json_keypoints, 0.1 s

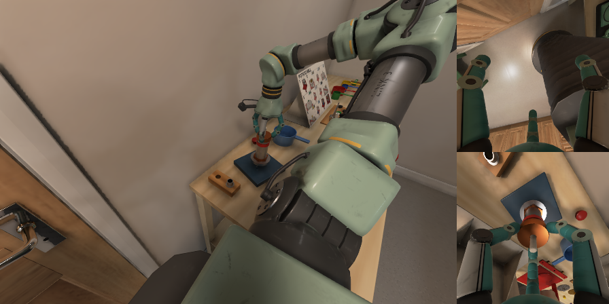R 228 -593 178, 0 0 -100, 12 -99 0, 48, tips 0 -32 146, 29 17 146, -27 16 146. L 282 136 222, 0 0 -100, 0 -100 0, 142, tips 0 82 147, 71 -41 147, -71 -41 147. Base. Head -59 41. Camera 67 -74 552, 39 -64 -66, -85 -52 0
{"right": {"points": [227.8, -593.4, 298.2, 223.6, -559.3, 178.3, 231.5, -627.3, 178.2], "thumb": [0.0, -32.0, 146.3], "index": [28.6, 16.8, 146.2], "middle": [-27.2, 15.7, 145.9]}, "left": {"points": [282.7, 136.0, 341.6, 282.5, 55.2, 221.4, 282.5, 217.3, 221.8], "thumb": [0.0, 82.0, 146.6], "index": [71.1, -41.1, 146.5], "middle": [-71.1, -41.0, 146.5]}, "base": [0.0, 0.0, 0.000], "head": [-1.022, 0.715]}

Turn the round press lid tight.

{"right": {"points": [227.0, -592.4, 298.9, 240.2, -569.9, 178.7, 213.7, -616.2, 179.0], "thumb": [0.0, -15.0, 140.6], "index": [6.9, 4.4, 137.3], "middle": [-8.3, 4.1, 137.9]}, "left": {"points": [282.5, 135.9, 341.6, 282.3, 55.1, 221.5, 282.3, 217.2, 221.8]}, "base": [-0.1, 0.1, 0.000]}
